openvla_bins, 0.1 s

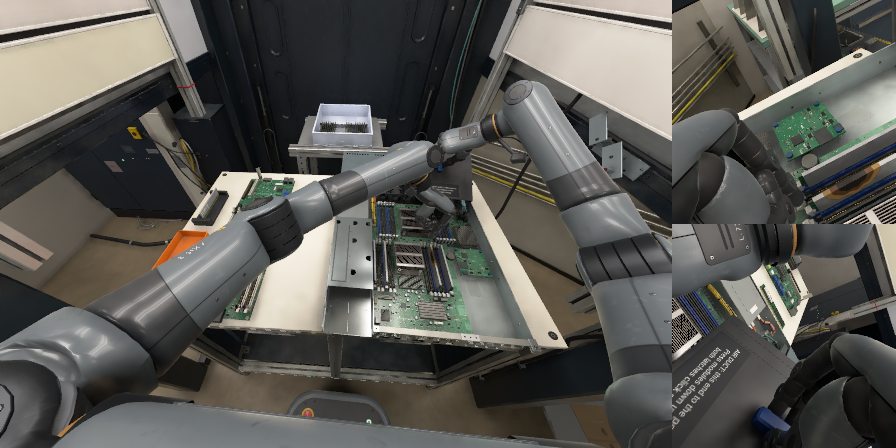R 308 -179 662, -2 28 96, -100 -9 1, 9, tips 17 34 123, 25 59 125, 6 59 124, -14 43 56. L 260 24 610, -2 83 55, -100 -7 7, 0, tips 23 -44 81, 24 -48 124, 6 -44 75, -13 -40 67. Base. Camera 535, 0 -67 -74

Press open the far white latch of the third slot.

128 128 128 128 128 128 0 128 128 128 128 128 128 128 128 128 128 128 128 127 130 132 128 128 128 0 128 128 128 128 128 128 128 128 128 128 128 128 128 128 128
